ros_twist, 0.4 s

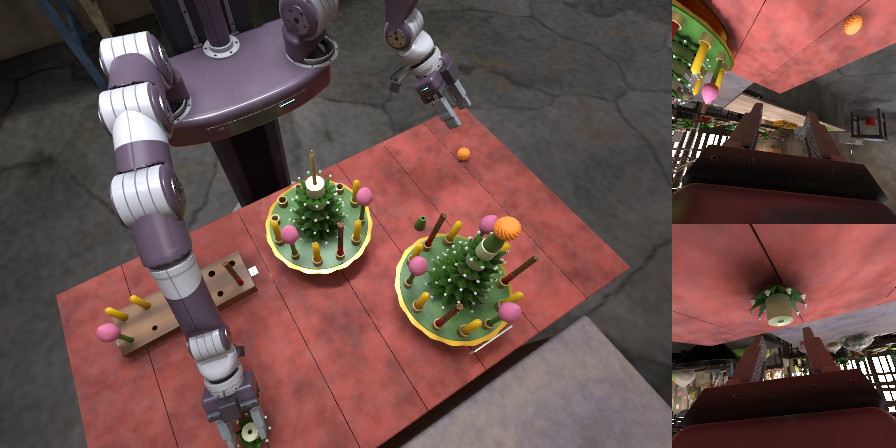R 717 -330 856, 72 -16 -68, 21 98 0, 52. L 387 394 1070, 62 39 -68, -52 86 1, 58. Base. Camera 766 -149 1662, -40 23 -89, 50 86 0

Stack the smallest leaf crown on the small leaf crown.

right_twist: {linear: {x: 0.001, y: 0.001, z: -0.011}, angular: {x: 0.00, y: 0.00, z: 0.00}}
right_gripper: {position: 0.052}
left_twist: {linear: {x: 0.000, y: -0.002, z: 0.000}, angular: {x: 0.00, y: 0.00, z: 0.00}}
left_gripper: {position: 0.058}
cmd_vel: {linear: {x: 0.000, y: 0.000}, angular: {z: 0.000}}
